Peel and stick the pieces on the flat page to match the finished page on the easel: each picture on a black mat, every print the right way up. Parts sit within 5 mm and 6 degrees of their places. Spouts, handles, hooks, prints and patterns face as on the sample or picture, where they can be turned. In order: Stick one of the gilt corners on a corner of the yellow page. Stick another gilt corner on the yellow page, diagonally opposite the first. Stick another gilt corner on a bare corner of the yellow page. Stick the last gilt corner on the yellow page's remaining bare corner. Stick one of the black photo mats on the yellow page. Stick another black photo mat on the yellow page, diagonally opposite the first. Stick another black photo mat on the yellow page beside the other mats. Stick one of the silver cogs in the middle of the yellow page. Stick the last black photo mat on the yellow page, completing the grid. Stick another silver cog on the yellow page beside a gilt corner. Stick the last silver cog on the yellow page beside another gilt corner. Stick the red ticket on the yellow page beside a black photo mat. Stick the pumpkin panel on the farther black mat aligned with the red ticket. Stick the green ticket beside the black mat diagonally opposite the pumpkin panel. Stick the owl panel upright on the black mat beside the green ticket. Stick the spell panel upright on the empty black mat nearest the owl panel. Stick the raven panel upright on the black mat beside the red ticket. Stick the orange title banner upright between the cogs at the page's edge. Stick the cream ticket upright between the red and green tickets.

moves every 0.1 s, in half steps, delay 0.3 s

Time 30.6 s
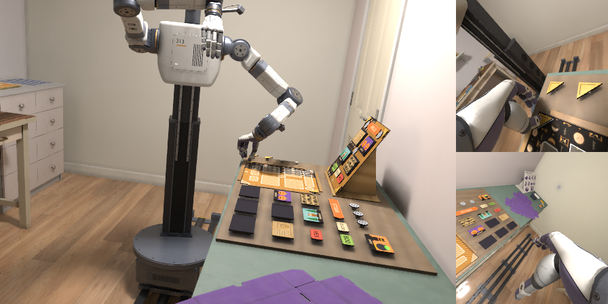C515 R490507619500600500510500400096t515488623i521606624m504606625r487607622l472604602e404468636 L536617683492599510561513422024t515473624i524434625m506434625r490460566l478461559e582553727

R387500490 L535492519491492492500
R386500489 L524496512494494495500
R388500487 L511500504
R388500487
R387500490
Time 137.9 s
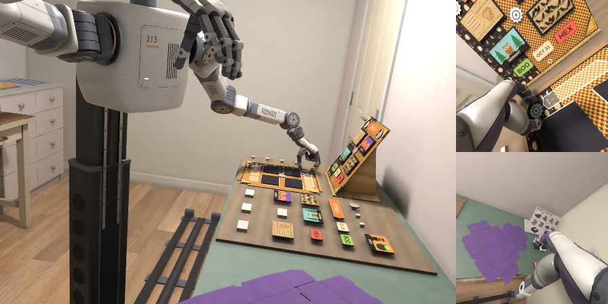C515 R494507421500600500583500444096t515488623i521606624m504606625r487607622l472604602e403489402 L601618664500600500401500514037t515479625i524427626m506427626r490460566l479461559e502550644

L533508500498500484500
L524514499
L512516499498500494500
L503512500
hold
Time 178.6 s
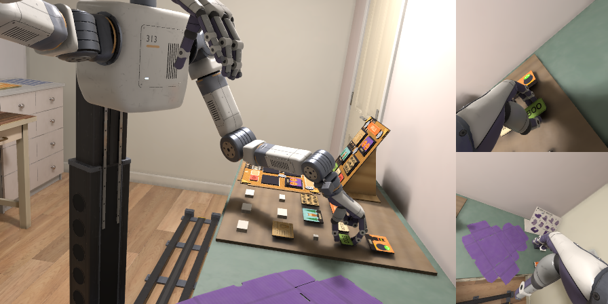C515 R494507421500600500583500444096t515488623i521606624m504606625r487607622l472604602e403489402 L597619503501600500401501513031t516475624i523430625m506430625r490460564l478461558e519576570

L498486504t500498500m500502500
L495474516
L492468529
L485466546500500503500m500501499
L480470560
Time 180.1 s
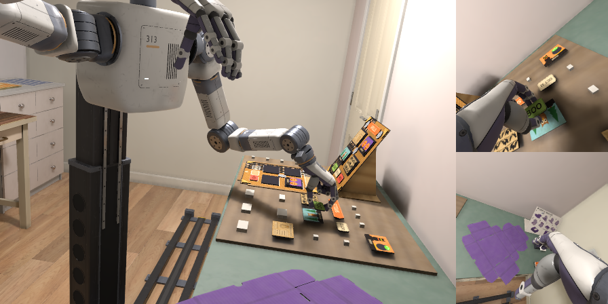C515 R494507421500600500583500444096t515488623i521606624m504606625r487607622l472604602e403489402 L585610542500600500401500513030t516475625i523430625m506431625r490460564l479461558e505578607

L461500617
L462500619
L462500619
L462500619
L461502617
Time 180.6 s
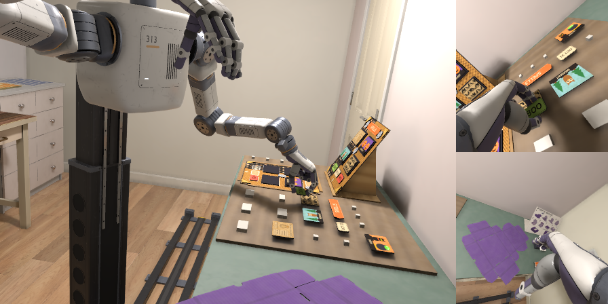C515 R494507421500600500583500444096t515488623i521606624m504606625r487607622l472604602e403489402 L575610571500600500401500513030t516475625i523430625m506431625r490460564l479461558e489568631

L459502619
L461502620
L462500619e428446524
L462500619e423472501
L461500620e422492484
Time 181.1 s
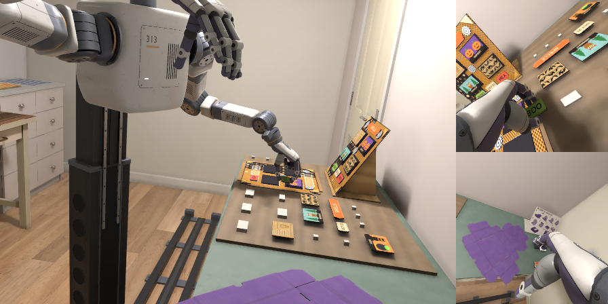C515 R494507421500600500583500444096t515488623i521606624m504606625r487607622l472604602e403489402 L566610600500600500401500513030t516475625i523430625m506431625r490460564l479461558e471553646

L461500620e430500478
L461500617e443508475
L463500616e454518469
L463502613e468530464
L468502600e482536463
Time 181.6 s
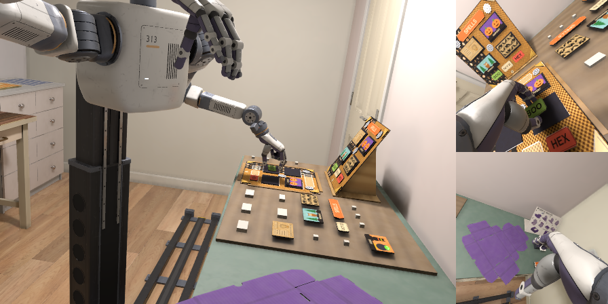C515 R494507421500600500583500444096t515488623i521606624m504606625r487607622l472604602e403489402 L556610629500600500401500513030t516475625i523430625m506431625r490460564l479461558e453545647

L471504585e493538468
L478512567e502536473
L483522553e507524482
L489530536
L493532523
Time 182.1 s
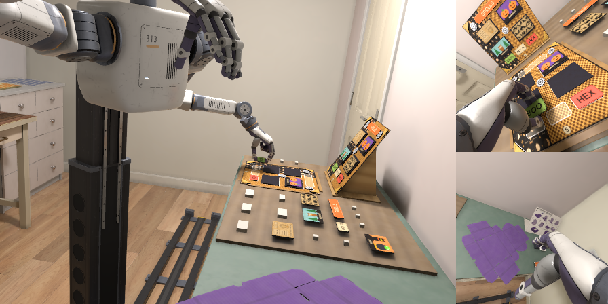C515 R494507421500600500583500444096t515488623i521606624m504606625r487607622l472604602e403489402 L548610655500600500401500513030t516475625i523430625m506431625r490460564l479461558e446552640

L497530510
L498522504
L500512500
hold
hold
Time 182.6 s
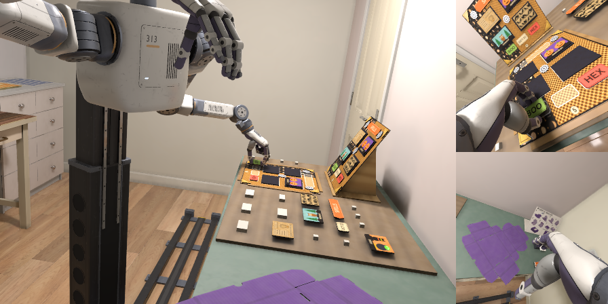C515 R494507421500600500583500444096t515488623i521606624m504606625r487607622l472604602e403489402 L545617663500600500401500513030t516475625i523430625m506431625r490460564l479461558e448556637

hold
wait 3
L501502502500504500500
L503504500500506500500
L503504500500506500500t500499500m500501500
Lt500501500i500499500m500499500
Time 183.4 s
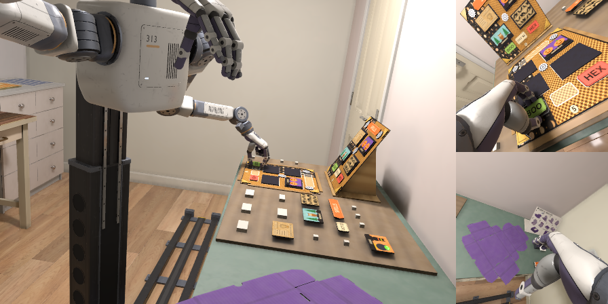C515 R494507421500600500583500444096t515488623i521606624m504606625r487607622l472604602e403489402 L545618663500600500401500513030t516475625i523430625m506431625r490460564l479461558e448556637

Lt500503500i500496500m500496500
Lt500503500m500497500
Lt500503500i500499500
Lr500500501l500500501
hold
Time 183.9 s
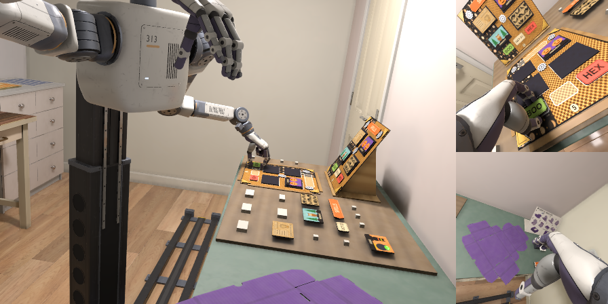C515 R494507421500600500583500444096t515488623i521606624m504606625r487607622l472604602e403489402 L545619663500600500401500516034t515477625i523428625m506429625r490460564l479461558e449556637

Lr500500502
L500494500l500500501
L500488500499500498500
L510486500498500491500
L522490499498500484500
L530496500497500480500
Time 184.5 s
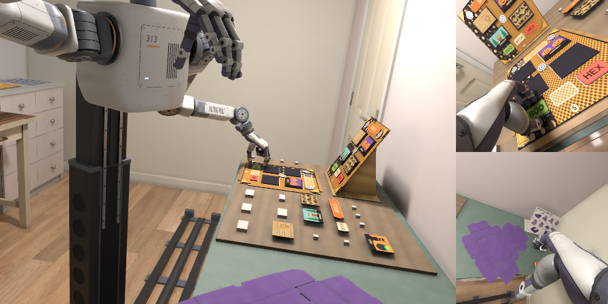C515 R494507421500600500583500444096t515488623i521606624m504606625r487607622l472604602e403489402 L546618663500600500401500516037t515479625i523428625m506428625r490460566l479461559e449556637

L530504500497500480500
L523512500496500485500
L512516499
L503512500500500497500
Lt499498499
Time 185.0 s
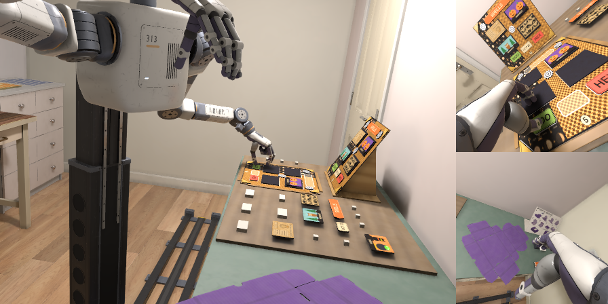C515 R494507421500600500583500444096t515488623i521606624m504606625r487607622l472604602e403489402 L552617663513599498402514516037t515479625i523428625m506428625r490460566l479461559e450559635

hold
hold
Lt499498500
L502506499
L502498496500502503500
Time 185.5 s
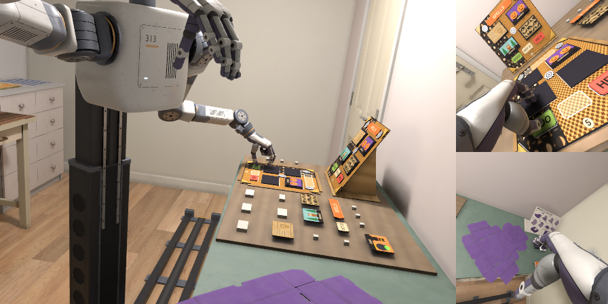C515 R494507420500600500583500444096t515488623i521606624m504606625r487607622l472604602e403489402 L552618663515599498402515516037t516480624i523428625m506428625r490460566l479461559e451561634

L508488487501508504500t499512500i500487500m500487500
L512474473500520507500t500518500i500484500m500483500
L515466454503532510500t500515500
L519466435504546512500
L526474415506560511500
L531484399506572511500
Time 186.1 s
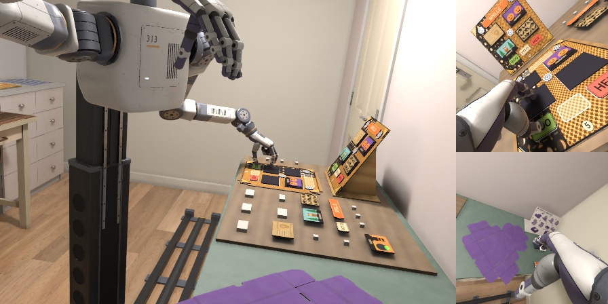C515 R494507421500600500583500444096t515488623i521606624m504606625r487607622l472604602e403489402 L553616661512599497403512521056t514488624i523418626m506418625r490460566l479461559e452559636

L533494387506578511500
L535498383505582506500
L535500383502582503500
L533500382501582502500
L533500382498582501500
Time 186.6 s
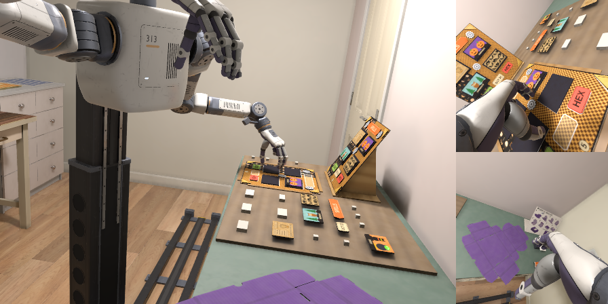C515 R494507421500600500583500444096t515488623i521606624m504606625r487607622l472604602e403489402 L559610640502600499425502566069t514495624i523412625m506411625r490460566l479461559e463553644

L533500385498582501500
L535500383498582501500
L533500382500582500500
L533498382499582498500
L532498383497582500500
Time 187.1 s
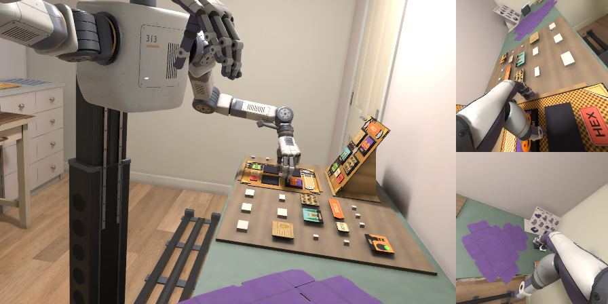C515 R494507421500600500583500444096t515488623i521606624m504606625r487607622l472604602e403489402 L567610611500600500486500599069t515495624i523412625m506411625r490460566l479461559e488552647

L531500386498582501500
L533500385500582500500
L533500385500578500500
L531498389500576500500
L526498402500566500500
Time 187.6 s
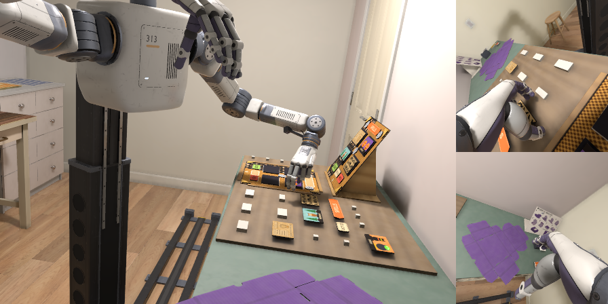C515 R494507421500600500583500444096t515488623i521606624m504606625r487607622l472604602e403489402 L575610583500600500553500585069t515495624i523412625m506411625r490460566l479461559e519551634

L522496420499554498500e565486413
L516498442499540498500e549476443
L511498464500526500500e535478463
L505500481500514500500e517488477
hold
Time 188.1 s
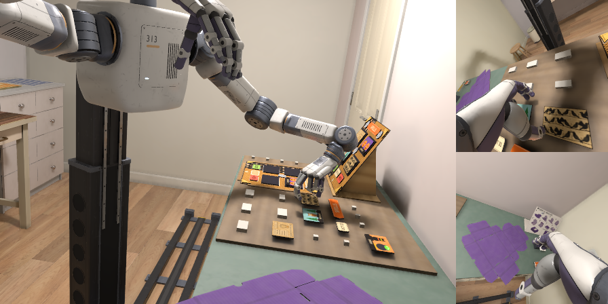C515 R494507420500600500583500444096t515488623i521606624m504606625r487607622l472604602e403489402 L582610558500600500591500541069t515495624i523412625m506411625r490460566l479461559e539554608

hold
hold
hold
B500501499
B497506491
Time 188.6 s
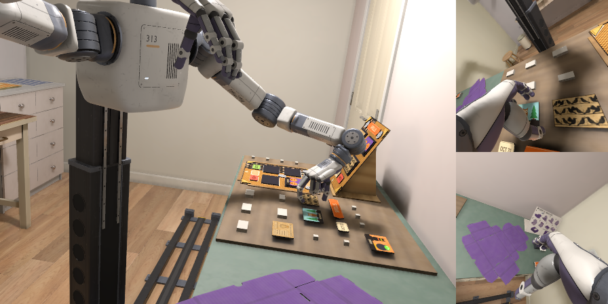C515 R494507421500600500583500444096t515488623i521606624m504606625r487607622l472604602e403489402 L583610553500600500596500529069t515495624i523412625m506411625r490460566l479461559e544550602

B491516477
B485529461
B479539446
L500500507 B473546435
B469549429
B466549428
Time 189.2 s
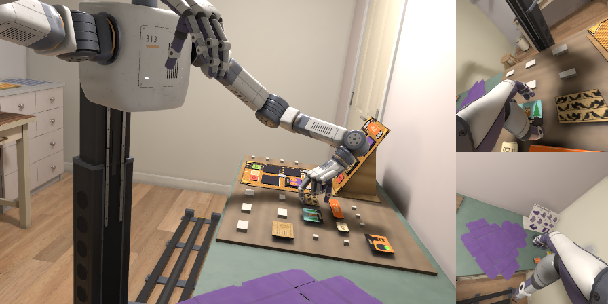C515 R488507422500600500579500439096t515488623i521606624m504606625r487607622l472604602e395489411 L585610550500600501597500523069t515495624i523412625m506411625r490460566l479461559e548550602

B464544431
B466536438
B472529449
B479520463
B488510480
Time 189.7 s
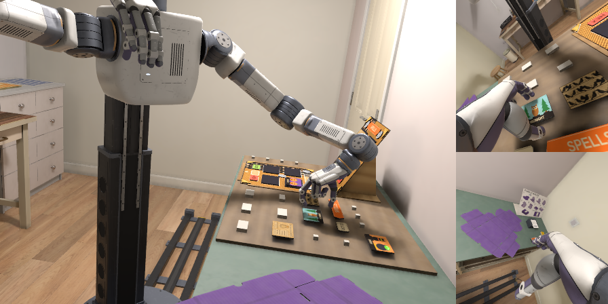C515 R459507444500600500562500421096t515488623i521606624m504606625r487607622l472604602e366489453 L585610543500600500600500499069t515495624i523412625m506411625r490460566l479461559e561550601

hold
hold
hold
hold
hold
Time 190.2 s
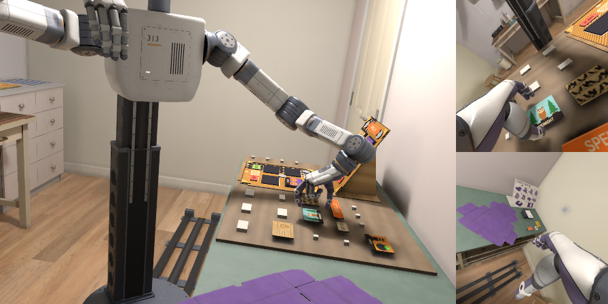C515 R445506456500600499552499415096t515488623i521606624m504606625r487607622l472604602e354489476 L581610540500600500599500487069t515495624i523412625m506411625r490460566l479461559e565550600

hold
hold
hold
L502500503
L505502506
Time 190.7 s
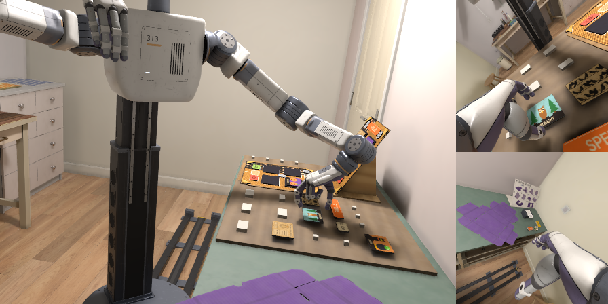C515 R445507455500600500552500415096t515488623i521606624m504606625r487607622l472604602e354489475 L581610539500600500599500487069t515495624i523412625m506411625r490460566l479461559e565550600

L506514508
L504528505
L501540502501500502500
L499544498
L499530498
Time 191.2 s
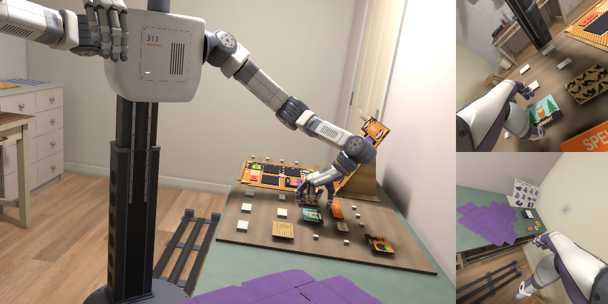C515 R445507455500600500552500415096t515488623i521606624m504606625r487607622l472604602e354489475 L582611540500600500599500487069t515495624i523412625m506411625r490460566l479461559e565550600

hold
hold
Lt500495500i500504500m500505500
Lt501496500i500501500m500501500r500500499
Lt500496500i500504500m500504500r499500500
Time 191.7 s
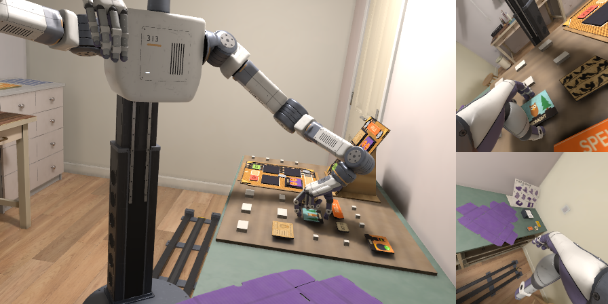C515 R445507454500600500552500415096t515488623i521606624m504606625r487607622l472604602e354489475 L582618540500600501599500487069t515495624i523412625m506411625r490460566l479461559e563552598

Lt500497500i500501500m500501500r500500499
Lt500499500i501500500m501500500r500500501
L506500501i500501500m500501500
L510500500i500501500
L509500498
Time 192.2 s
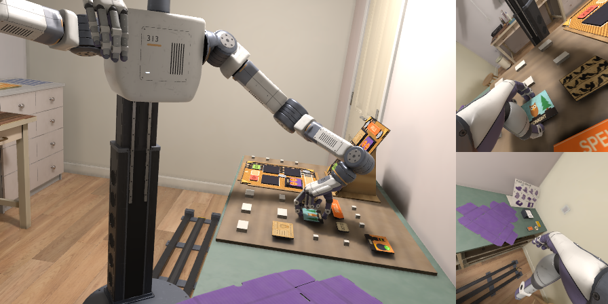C515 R445507455500600500552500415096t515488623i521606624m504606625r487607622l472604602e354489475 L582618540500600501599500487061t515491624i523415625m506415625r490460566l479461559e564552598

hold
hold
hold
Lt500498500i500501500m500501500r500500499
Ll500500499
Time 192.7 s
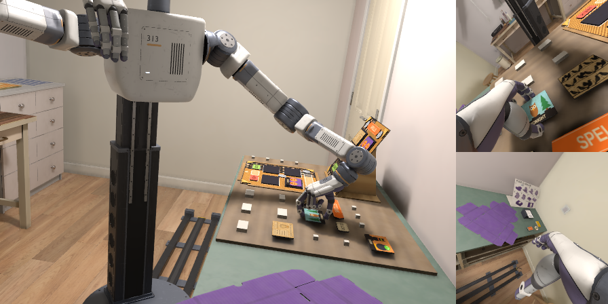C515 R445507455500600500552500415096t515488623i521606624m504606625r487607622l472604602e354489475 L583618540500600501599500487060t515491624i524416625m506416625r490460566l479461559e564552597

L500502500l501500500
L500506500t500498500r500500499l500500499
Li500501500m500501500
Lr500500499
hold
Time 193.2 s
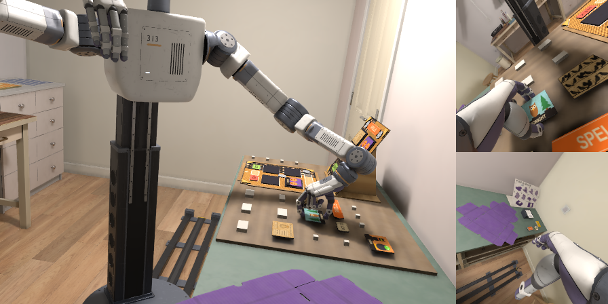C515 R445507455500600500552500415096t515488623i521606624m504606625r487607622l472604602e354489475 L583619540500600501599500487059t515490624i524416625m506416625r490460566l479461559e564552597

Lt500498500m500501500
Li500501500r500499499
hold
L500494503500498500500l501500499
L499486506500496500500
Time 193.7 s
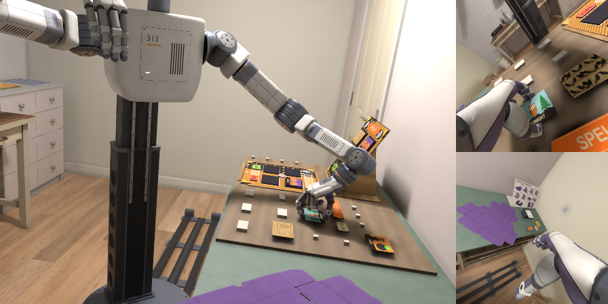C515 R445507455500600500552500415096t515488623i521606624m504606625r487607622l472604602e354489475 L583619540500600501599500487058t515489624i524416625m506416625r490460565l478461558e564552596

L496474515500488500500
L493468528500478500500
L492466546500466500500
L490470563500454500500m500501500
L486478578500442500500
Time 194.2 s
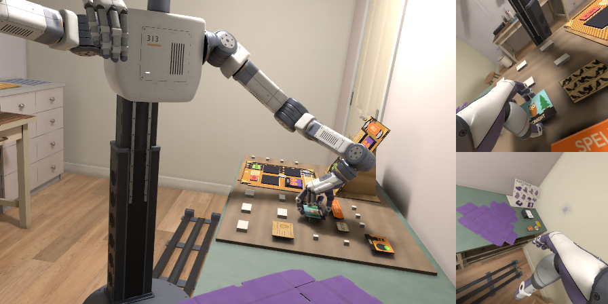C515 R445507454500600500552500415096t515488623i521606624m504606625r487607622l472604602e354489475 L583616542500600501600500492058t515489624i524416625m506417625r490459564l479461558e564552600

L485488589500434500500
L484496588498436501500e486444644
L484498582498440501500i500501500e487428628
L486500574500444500500
L488500567500448500500
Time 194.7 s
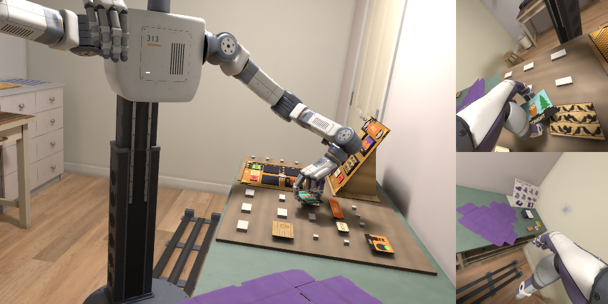C515 R445507455500600500552500415096t515488623i521606624m504606625r487607622l472604602e354489475 L580610559500600501593500536058t515489624i524417625m506417625r490459564l479461558e563548627

L487502562500452500500e468452580
L487504565500452500500m500501500e440488580
L483504580500442500500e406512594
L481502595500432500500e378520600
L483500603500426500500e349538592
